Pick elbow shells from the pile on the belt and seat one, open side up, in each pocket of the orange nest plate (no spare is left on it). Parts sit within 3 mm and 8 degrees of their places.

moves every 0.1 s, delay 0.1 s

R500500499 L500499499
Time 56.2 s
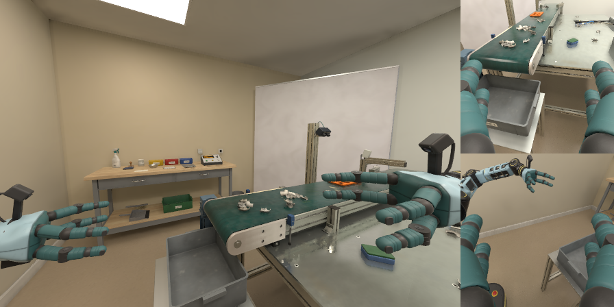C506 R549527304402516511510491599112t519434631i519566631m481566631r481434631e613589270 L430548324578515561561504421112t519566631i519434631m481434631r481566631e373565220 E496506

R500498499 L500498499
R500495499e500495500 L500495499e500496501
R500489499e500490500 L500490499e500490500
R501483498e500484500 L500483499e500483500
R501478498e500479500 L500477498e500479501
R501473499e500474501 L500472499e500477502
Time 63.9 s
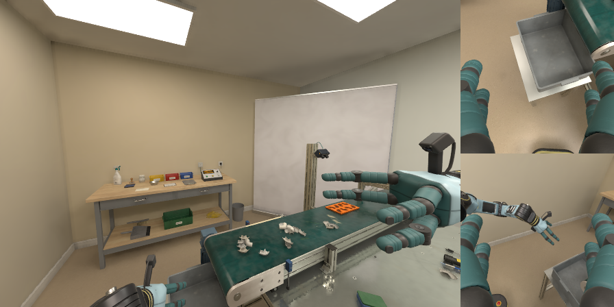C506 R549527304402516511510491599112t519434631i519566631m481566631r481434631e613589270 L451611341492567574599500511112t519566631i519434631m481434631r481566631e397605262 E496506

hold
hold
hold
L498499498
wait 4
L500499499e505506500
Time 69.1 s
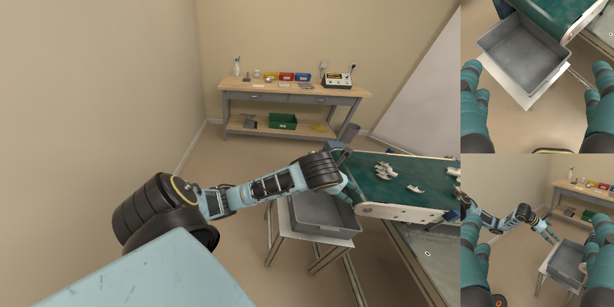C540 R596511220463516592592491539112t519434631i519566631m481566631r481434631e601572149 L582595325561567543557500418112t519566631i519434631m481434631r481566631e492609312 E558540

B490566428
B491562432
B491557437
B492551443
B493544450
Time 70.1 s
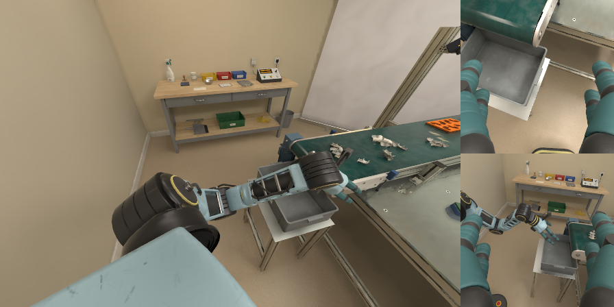C540 R596511220463516592592491539112t519434631i519566631m481566631r481434631e597572148 L582595324561567542557500418112t519566631i519434631m481434631r481566631e493609313 E558540

B500505498
B500510497
B500517494
B500524492
B501531490
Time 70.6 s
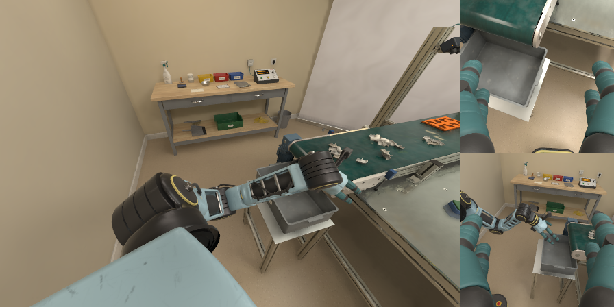C540 R595511221463516592592491539112t519434631i519566631m481566631r481434631e596572149 L581595325561567543557501418112t519566631i519434631m481434631r481566631e491609314 E558540

B501537488
B501542485
B500547483
B501553481
B501557480
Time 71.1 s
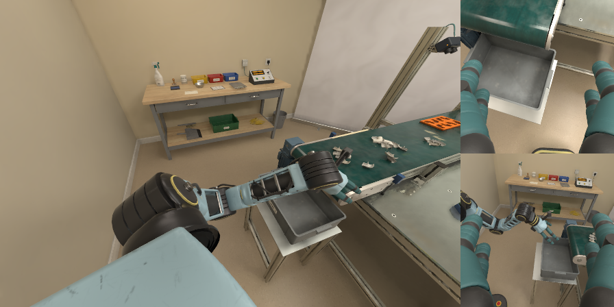C540 R596511220463516592592491539112t519434631i519566631m481566631r481434631e597572147 L581595325561567543557501418112t519566631i519434631m481434631r481566631e492609312 E558540

B501561479
B501565478
B501568476
B501570475
B502571475
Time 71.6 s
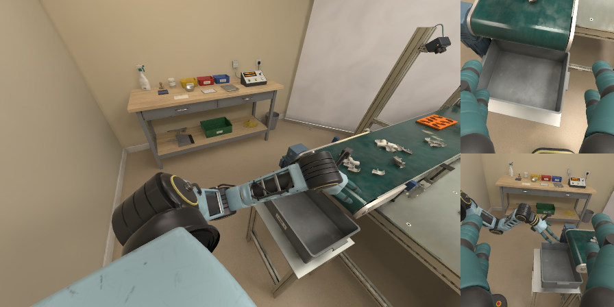C540 R596511220463516592592491539112t519434631i519566631m481566631r481434631e598572146 L581595325561567543557500418112t519566631i519434631m481434631r481566631e493609311 E558540

B502573475
B502573475
B502573475
B502572475
B501571475
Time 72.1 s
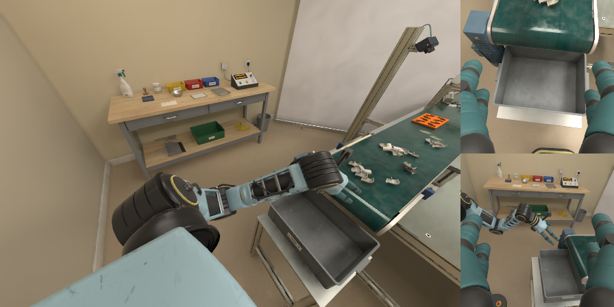C540 R596511220463516592592491539112t519434631i519566631m481566631r481434631e596572148 L582595325561567543557500418112t519566631i519434631m481434631r481566631e492609314 E558540

B501569476
B501566477
B501563478
B501559479
B501555481
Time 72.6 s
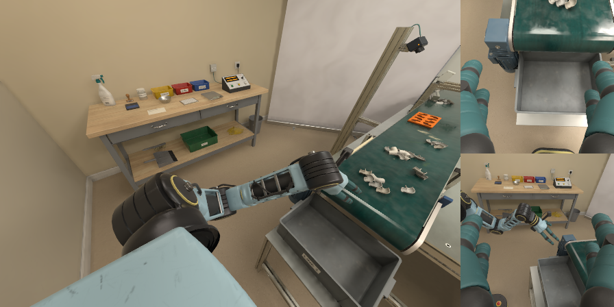C540 R596511220463516592592491539112t519434631i519566631m481566631r481434631e598572146 L582595325561567542557500418112t519566631i519434631m481434631r481566631e493609311 E558540

B501550483
B501545484
B501540486
B500534488
B500527490
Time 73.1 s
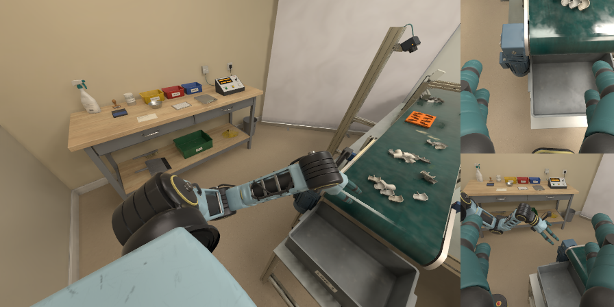C540 R596511220463516592592491539112t519434631i519566631m481566631r481434631e597572147 L582595325561567542557500418112t519566631i519434631m481434631r481566631e493609312 E558540

B500521493
B500515495
B500508497
B500503498
B500505497
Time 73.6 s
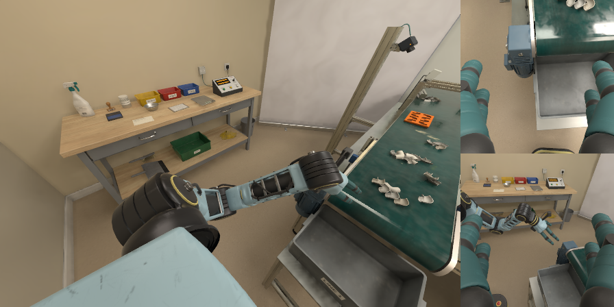C540 R596511220463516592592491539112t519434631i519566631m481566631r481434631e596572147 L582595324561567542557500418112t519566631i519434631m481434631r481566631e492609313 E558540

B500512493
B499519488
L496500504 B499526484
B499532480
B500538476
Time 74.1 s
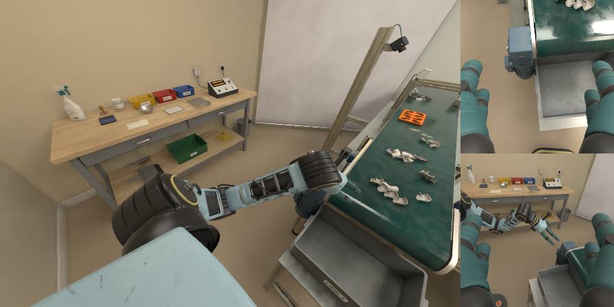C540 R595511221463516592592491539112t519434631i519566631m481566631r481434631e595572149 L581595325561567543557501418112t519566631i519434631m481434631r481566631e491609315 E558540

B500544472
B499549469
B499553467
R496499501 B500557464
B500562461
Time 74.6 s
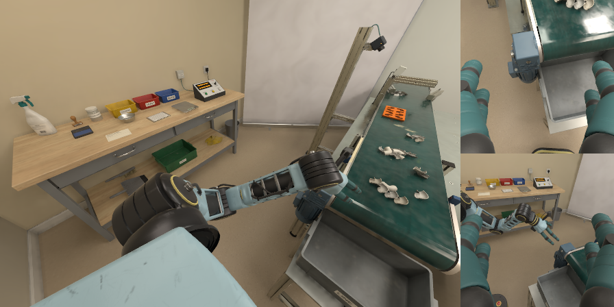C540 R596511220463516592592491539112t519434631i519566631m481566631r481434631e598572148 L581595325561567543557500418112t519566631i519434631m481434631r481566631e492609312 E558540

B500566459
B500568457
B500570456
B500572455
B500573454
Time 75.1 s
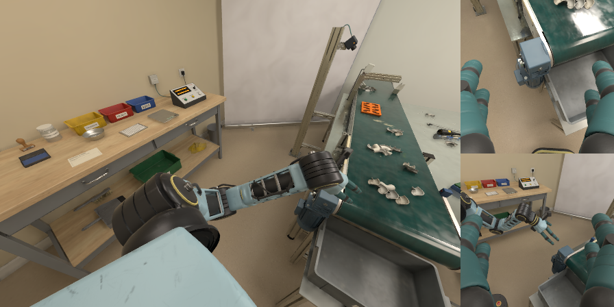C540 R596511220463516592592491539112t519434631i519566631m481566631r481434631e599572147 L582595325561567543557500418112t519566631i519434631m481434631r481566631e493609311 E558540

B500573454
B500573454
B500572454
B501571455
B500569457
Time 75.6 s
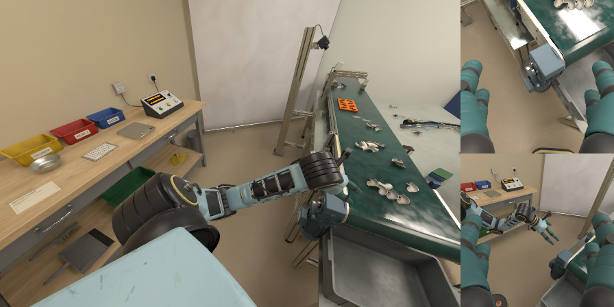C540 R596511220463516592592491539112t519434631i519566631m481566631r481434631e596572148 L582595325561567543557500418112t519566631i519434631m481434631r481566631e492609314 E558540

B500567458
B500563460
B500559463
B499555466
B499551468
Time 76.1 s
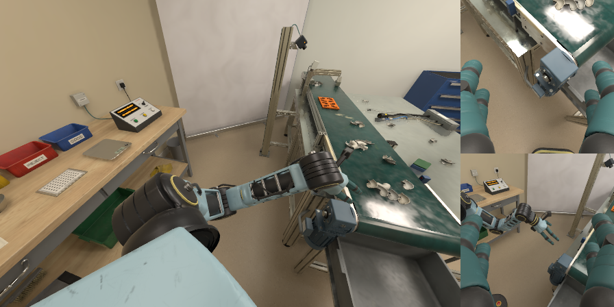C540 R596511220463516592592491539112t519434631i519566631m481566631r481434631e599572147 L582595325561567542557500418112t519566631i519434631m481434631r481566631e493609311 E558540

B500546471
B500540474
B499534478
B499529482
B499522486
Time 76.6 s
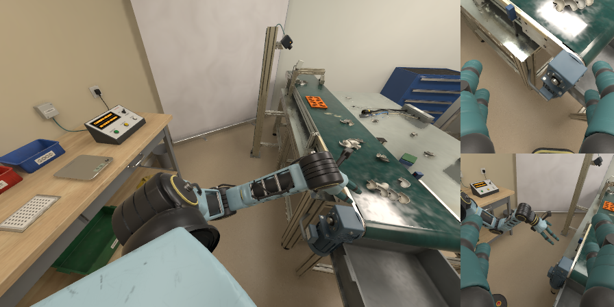C540 R596511220463516592592491539112t519434631i519566631m481566631r481434631e596572147 L582595324561567542557500418112t519566631i519434631m481434631r481566631e492609313 E558540

B500515491
B500509495
hold
hold
hold
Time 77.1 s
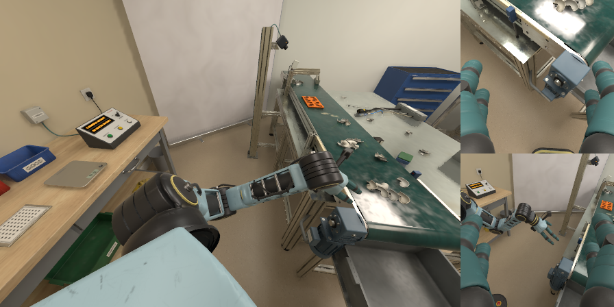C540 R596511220463516592592491539112t519434631i519566631m481566631r481434631e596572148 L582595324561567542557500418112t519566631i519434631m481434631r481566631e492609313 E558540

hold
hold
hold
hold
hold
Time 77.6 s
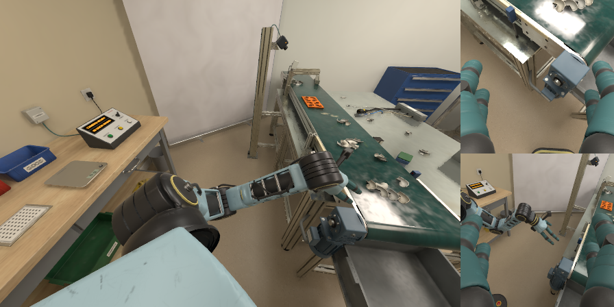C540 R596511220463516592592491539112t519434631i519566631m481566631r481434631e596572148 L582595325561567543557500418112t519566631i519434631m481434631r481566631e492609314 E558540

hold
B500501499
B502505496
B505512492
B507519487
B510526482
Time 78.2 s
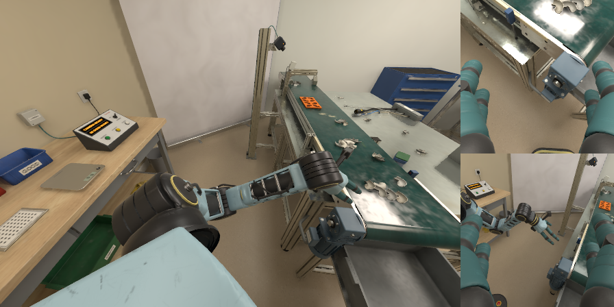C540 R596511220463516592592491539112t519434631i519566631m481566631r481434631e596572149 L581595325561567543557501418112t519566631i519434631m481434631r481566631e491609314 E558540

B513533477
B515539472
B517544468
B520549465
B522554462
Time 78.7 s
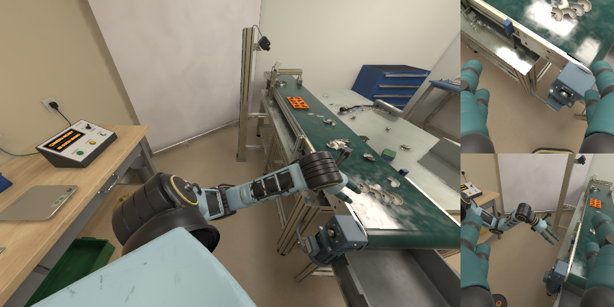C540 R596511220463516592592491539112t519434631i519566631m481566631r481434631e597572147 L582595325561567543557500418112t519566631i519434631m481434631r481566631e491609312 E558540

B524558458
B525561456
B526564454
B527566453
B528567452
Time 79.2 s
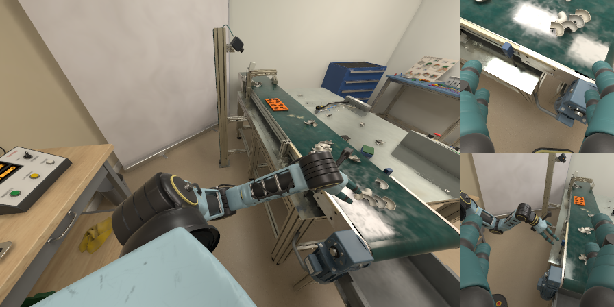C540 R596511220463516592592491539112t519434631i519566631m481566631r481434631e598572147 L582595325561567543557500418112t519566631i519434631m481434631r481566631e491609310 E558540

B528567452
B527566453
B527565453
B526563454
B525561456
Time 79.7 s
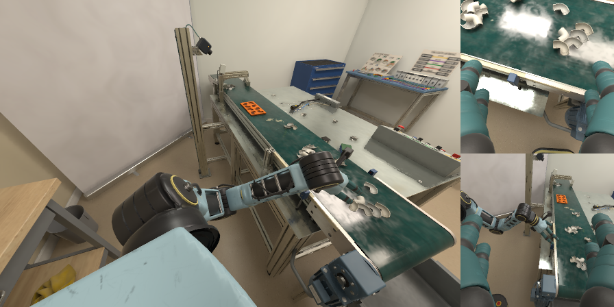C540 R596511220463516592592491539112t519434631i519566631m481566631r481434631e598572146 L582595325561567542557500418112t519566631i519434631m481434631r481566631e491609310 E558540

B523558459
B522554462
B520549465
B517544469
B515538473
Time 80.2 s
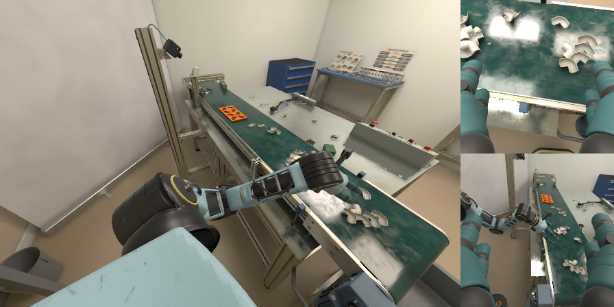C540 R596511220463516592592491539112t519434631i519566631m481566631r481434631e597572146 L582595324561567542557500418112t519566631i519434631m481434631r481566631e492609311 E558540

B513532477
B510525482
B507519487
B504512492
B501505496
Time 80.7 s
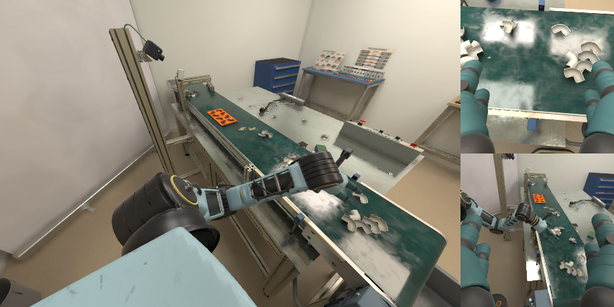C540 R596511220463516592592491539112t519434631i519566631m481566631r481434631e596572147 L581595324561567542557500418112t519566631i519434631m481434631r481566631e492609313 E558540

B500504497
B500510495
B500519491
B500528487
B501535483
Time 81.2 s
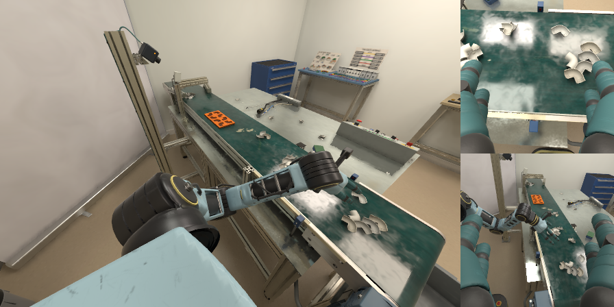C540 R595511221463516592592491539112t519434631i519566631m481566631r481434631e596572149 L581595325561567543557501418112t519566631i519434631m481434631r481566631e491609314 E558540

B501542480
B501548477
B502554474
B502559472
B502563470
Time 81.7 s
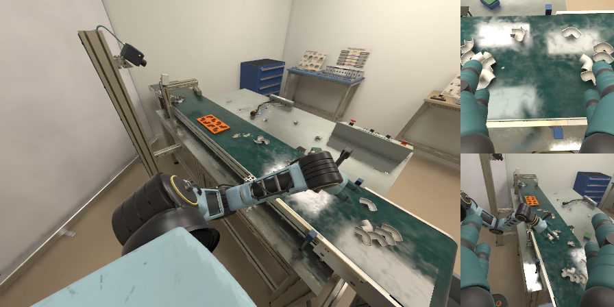C540 R596511220463516592592491539112t519434631i519566631m481566631r481434631e598572147 L581595325561567543557501418112t519566631i519434631m481434631r481566631e492609312 E558540

B502567468
B503570467
B503571466
B503571466
B502571466
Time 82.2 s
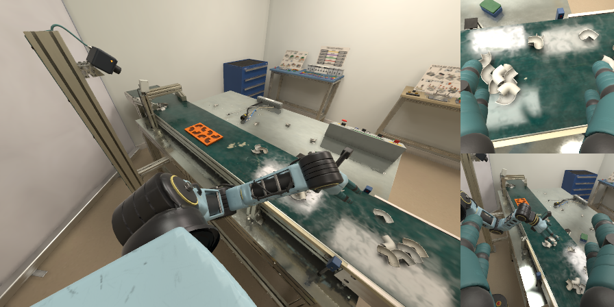C540 R596511220463516592592491539112t519434631i519566631m481566631r481434631e599572146 L582595325561567543557500418112t519566631i519434631m481434631r481566631e493609311 E558540

B502570466
B502567467
B502564469
B502560471
B502556473
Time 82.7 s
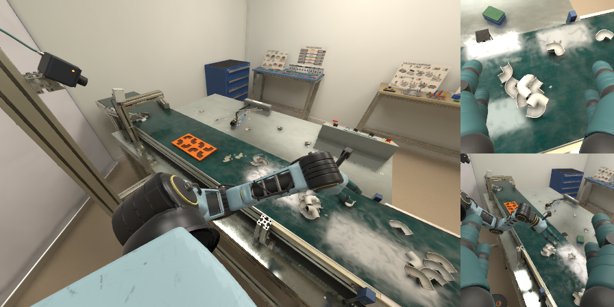C540 R596511220463516592592491539112t519434631i519566631m481566631r481434631e599572146 L582595325561567542557500418112t519566631i519434631m481434631r481566631e493609311 E558540

B502550476
B501544479
B501537483
B500530486
B500522489
